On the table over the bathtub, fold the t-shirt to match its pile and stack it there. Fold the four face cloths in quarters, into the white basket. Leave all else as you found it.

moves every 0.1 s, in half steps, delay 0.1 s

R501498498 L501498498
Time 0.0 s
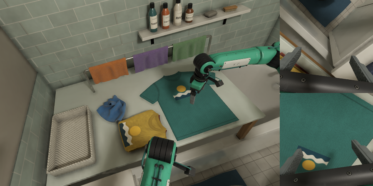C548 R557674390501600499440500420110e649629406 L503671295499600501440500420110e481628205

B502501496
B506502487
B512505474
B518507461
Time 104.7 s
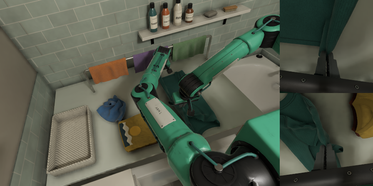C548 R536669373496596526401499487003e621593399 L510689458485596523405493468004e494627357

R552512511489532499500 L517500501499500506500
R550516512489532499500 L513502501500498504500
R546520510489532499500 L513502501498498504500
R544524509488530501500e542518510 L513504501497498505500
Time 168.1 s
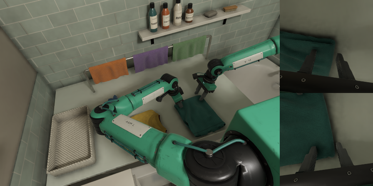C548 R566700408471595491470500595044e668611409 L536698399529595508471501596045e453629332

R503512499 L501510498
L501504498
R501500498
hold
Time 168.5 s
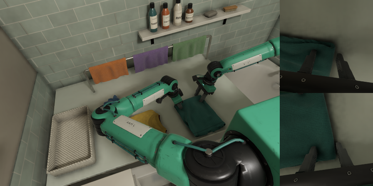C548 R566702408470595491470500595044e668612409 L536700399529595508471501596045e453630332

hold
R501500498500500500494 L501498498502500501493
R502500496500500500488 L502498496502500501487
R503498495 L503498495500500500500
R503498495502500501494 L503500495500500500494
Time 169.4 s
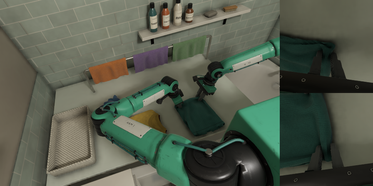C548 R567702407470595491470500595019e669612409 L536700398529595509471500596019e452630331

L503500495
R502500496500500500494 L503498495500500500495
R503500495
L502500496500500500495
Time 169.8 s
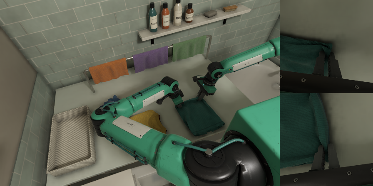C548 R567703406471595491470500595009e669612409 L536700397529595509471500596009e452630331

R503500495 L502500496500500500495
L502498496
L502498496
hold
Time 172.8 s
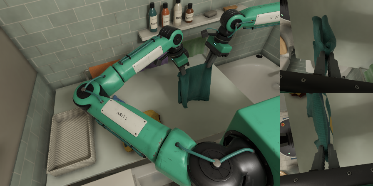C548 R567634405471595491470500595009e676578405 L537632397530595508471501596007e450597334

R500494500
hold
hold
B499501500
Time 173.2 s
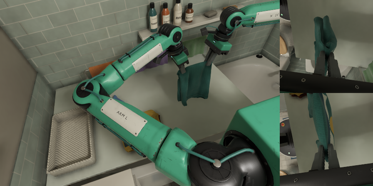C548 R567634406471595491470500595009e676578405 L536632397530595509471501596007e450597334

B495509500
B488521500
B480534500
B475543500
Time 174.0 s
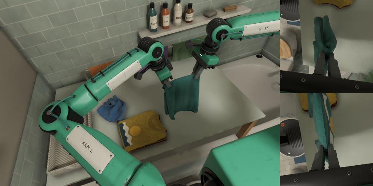C548 R543633380471595491470499595009e654578381 L512631371530595509471500596007e428597311

B491516500
L509500504499500502500
hold
hold
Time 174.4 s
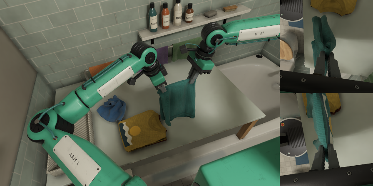C548 R542634379471595491470500595009e651578378 L512632370529595508471501596007e425597308

hold
hold
hold
hold
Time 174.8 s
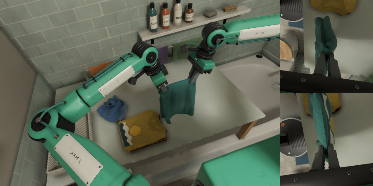C548 R541634378471595491470500595009e651578378 L511631369529595509471500596007e425597307

hold
hold
hold
hold
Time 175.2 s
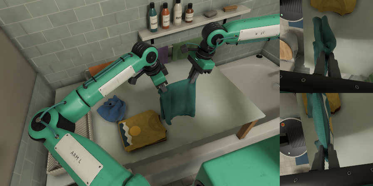C548 R542634379471595491470500595009e651578378 L512632370529595508471501596007e425597307

hold
hold
hold
hold
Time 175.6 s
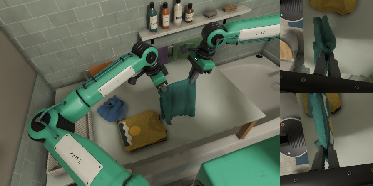C548 R542634379471595491470500595009e651578378 L512632370529595508471501596007e425597307

hold
hold
hold
hold
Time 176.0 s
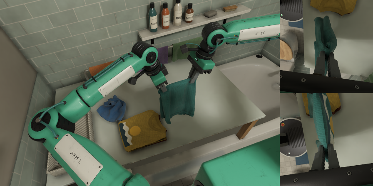C548 R542634379471595491470500595009e651578378 L512632370529595508471501596007e425597307

hold
hold
hold
hold
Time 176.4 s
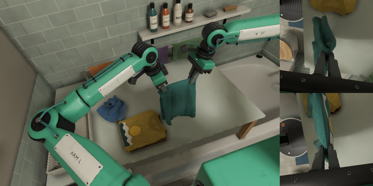C548 R542634379471595491470500595009e651578378 L512632370529595508471501596007e425597307

hold
hold
hold
hold
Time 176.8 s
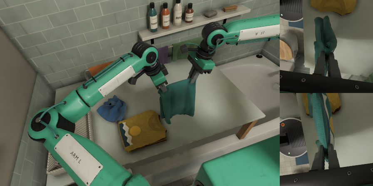C548 R542634379471595491470500595009e651578378 L512632370529595508471501596007e425597307

hold
hold
hold
hold
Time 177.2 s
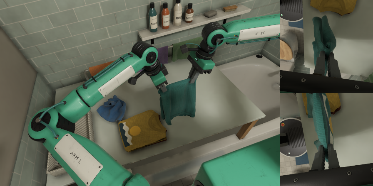C548 R542634379471595491470500595009e651578378 L512632370529595508471501596007e425597307

hold
hold
hold
R503498495500508500500 L501498503500508500500
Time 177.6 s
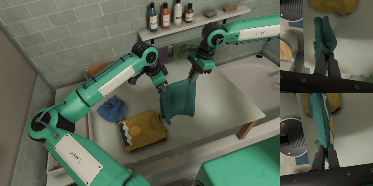C548 R542634379471595491470500595009e651578378 L512632370529595508471501596007e425597307

R503498488500518500500 L499498511502518501500
R503498484500526500500 L499498517503526499500
R502498481500532500500 L498498519503532499500
R501498478499536502500 L498496519503534499500
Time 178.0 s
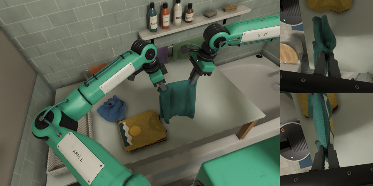C548 R542634376470595496488500599009e652576377 L511632373531595504489500599007e427599310

R500498480499536502500 L500496520503534499500
R498498479500536500500 L502498519503536499500
R497498479500536500500e486476496 L502500519504536500500
R496498480499536502500e486476496 L501498518504536500500
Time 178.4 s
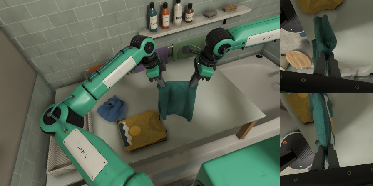C548 R541634371470595505518500598009e651571376 L511632379531595497518497598007e431600315

R495496482499536502500 L501498516502534501500
R493498481500536500500 L504498515502534501500
R492498483500536500500 L504498515503536499500e524498524
R492498483499538502500e484494501 L505498513503536497500e521498521
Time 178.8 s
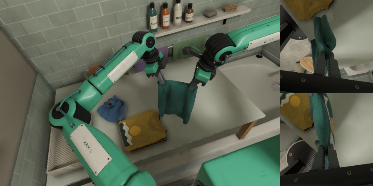C548 R540634368472595513544501590009e647566375 L512631382530595490544496590007e435600319

R490500482499536502500e470480499 L505500513505534498500
R488504483498536499500 L508504512505534498500
R484506482500536500500 L509506513503534497500
R482512481499536502500 L511512514503536497500
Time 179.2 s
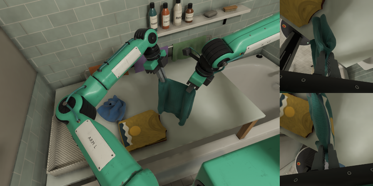C548 R537635365476595519564501577008e639562375 L513633385529595485563493578007e440601323

R481512485499536502500 L511512514503536497500
R479514484499536502500 L510514511504534495500
R477516483499536502500 L507516508504534495500
R473518481500536500500e439492498 L506520505504534495500
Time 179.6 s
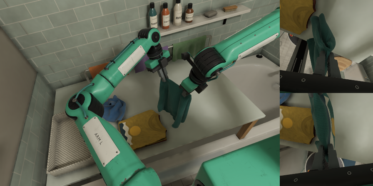C548 R532639362481595525584503554008e629560376 L515637389526594480582489556007e444603327

R469522481500534500500e435494497 L502522501503532497500
R464530483499524502500e436506499 L489530495503524497500
R461538484499516502500 L478536490504514495500
R456536482499512502500 L467536485503508495500
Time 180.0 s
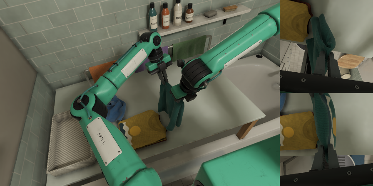C548 R525645359485595527592503540008e615560375 L513643388526594478589486543007e444607327

R450530479499508502500 L458530481503506495500
R449520477 L450520479503504495500e463516465
R449514477 L446512478503500495500e460510462
R446508478 L446510478503498495500e461510460
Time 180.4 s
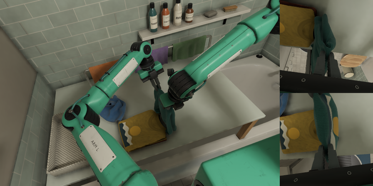C548 R513650355486595527593503536008e601564374 L503648384529593479590481540007e436611319

R446508478501500503500 L447508476503498495500e465512462
R446508478 L446506478501500494500e467512461
R449508477499500502500 L449506477501500494500e469508462
R460504482 L458506481502498496500
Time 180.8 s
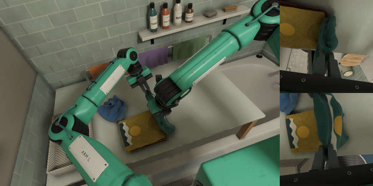C548 R501653350485595527593504536008e589567372 L490650380534592480588476541007e427613310

R473502487 L473502487
R490498493 L490498493
hold
R503498499 L503498499
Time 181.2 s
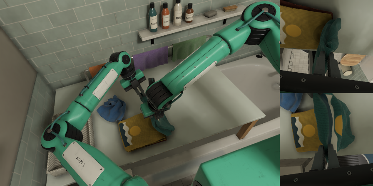C548 R497653349485595527593504536008e585568370 L486651378534592481588476541007e425613307

hold
hold
R503498497
hold
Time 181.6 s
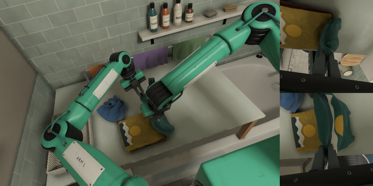C548 R497653349485595527593505536008e585568370 L486651378534592481588476541007e425613307

hold
hold
hold
R491500496499500502500 L492500494501500498500
R478502490 L478502490
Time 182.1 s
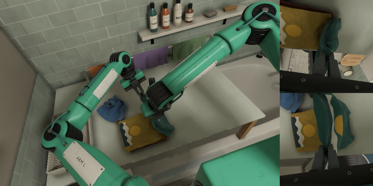C548 R496653349484595527593505536008e585568370 L486651378535592481588475541007e425614306

R465508484 L465506484502500496500
R457512483 L457510483503500495500
R456514482501500503500 L456516482
R457516483 L457518483502498496500
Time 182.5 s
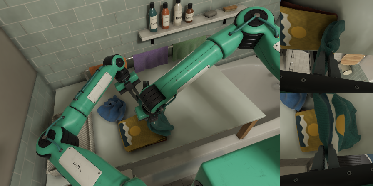C548 R489656346484595527593505536008e576572367 L478653375537591482587472541007e420616299

R461522484 L462522482502498496500
R463526485 L464526483502500496500e487510472
R464530483499498502500 L465530484503500495500e487506472
R465534484 L465534484503498495500
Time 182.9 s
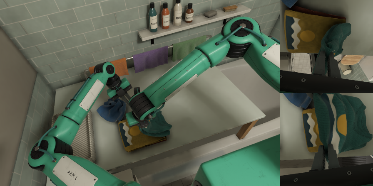C548 R479661343483595527593506536008e568577364 L469659372540590484586469542007e417617292

R469536486 L470536484502498496500
R473536487501500503500 L471536487502498496500
R475538488 L473540487502498496500
R475540488 L475540488502498496500
